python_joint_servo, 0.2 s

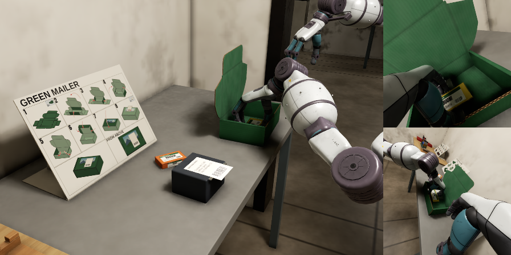R joints 82 72 -48 125 82 -66 4, 609 -259 224, 1 -1 -100, 71 71 0, 80, tips 21 8 153, 29 109 155, 6 108 154. L joints 69 26 -50 109 18 -89 51, 739 20 41, 4 0 -100, -100 4 -4, 62, tips 21 -15 153, 29 -97 155, 6 -98 155. Torso joints 432. Base. Camera 477 1266 596, 34 -84 -42, -93 -38 0
right.servo_j([1.436, 1.250, -0.832, 2.189, 1.435, -1.150, 0.076])
right.gripper.move(0.080)
right.move_thumb(0.021, 0.008, 0.153)
right.move_index(0.029, 0.109, 0.155)
right.move_middle(0.006, 0.108, 0.154)
left.servo_j([1.197, 0.446, -0.881, 1.902, 0.317, -1.546, 0.896])
left.gripper.move(0.062)
left.move_thumb(0.021, -0.015, 0.153)
left.move_index(0.029, -0.097, 0.155)
left.move_middle(0.006, -0.098, 0.155)
torso.move(0.432)
base.move(0.000, 0.000, 0.000)

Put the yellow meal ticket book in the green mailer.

right.move_thumb(0.021, 0.009, 0.153)
right.move_middle(0.006, 0.109, 0.154)
left.gripper.move(0.068)
left.move_thumb(0.021, -0.012, 0.153)
left.move_index(0.029, -0.100, 0.155)
left.move_middle(0.006, -0.100, 0.155)
